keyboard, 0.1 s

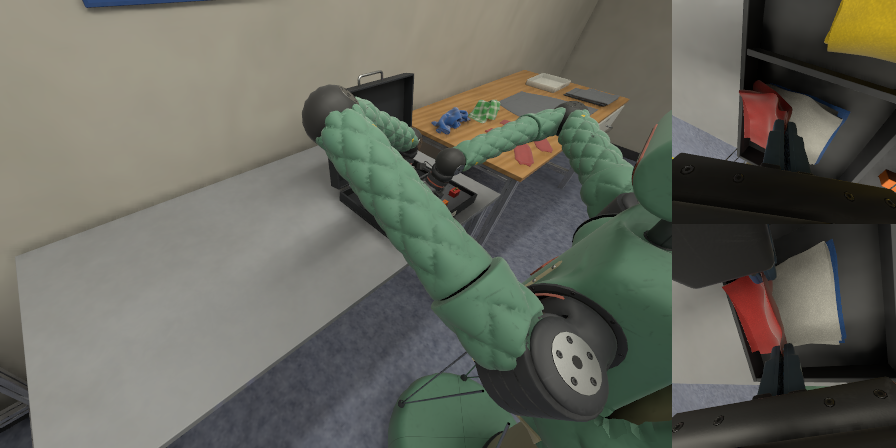R 299 682 791, -35 93 -6, 73 32 60, 3. L 239 681 864, -14 93 -34, 73 33 60, 3. Base. Camera 772, 3 69 72, 100 -4 0

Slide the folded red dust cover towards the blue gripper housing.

R> d1 f1 w1 x3 L> d1 f1 w1 z2
